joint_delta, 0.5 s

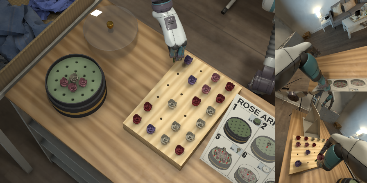R joints -1 70 73 127 105 -89 -8, 452 -484 204, 1 2 -100, 83 55 2, 13, tips 21 35 153, 23 82 155, 9 54 81. L joints 116 8 -42 89 36 -115 47, 831 -53 295, 0 0 -100, -100 0 0, 119, tips 21 13 152, 30 -130 154, 6 -130 154. Torso joints 281. Camera 1224 -335 1441, -43 -16 -89, -30 95 -3

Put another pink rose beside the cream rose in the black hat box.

R478513504381381512539487t501510498i501490498m500501498 L499500500500500500500500
